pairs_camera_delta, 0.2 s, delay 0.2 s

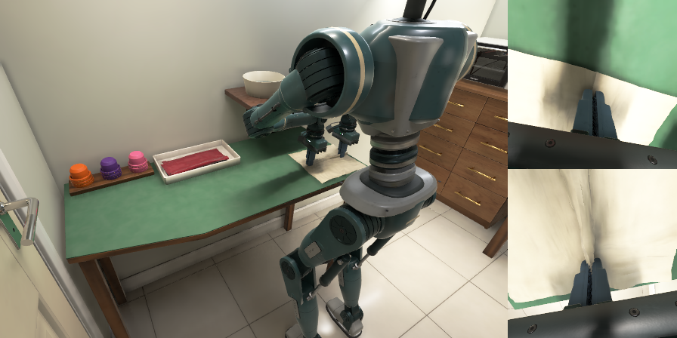R 390 -66 1245, -2 84 54, -49 -48 72, 2. L 232 -29 1163, -4 83 55, -50 -50 71, 3. Base. Camera 1374, 2 -83 -55

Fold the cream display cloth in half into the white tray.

R: position x=+1 y=+2 z=+1 rotation rx=-0.1 ry=+0.1 rz=-0.1 grip=+3 | L: position x=+3 y=-3 z=+4 rotation rx=-0.1 ry=-0.1 rz=+0.2 grip=+49
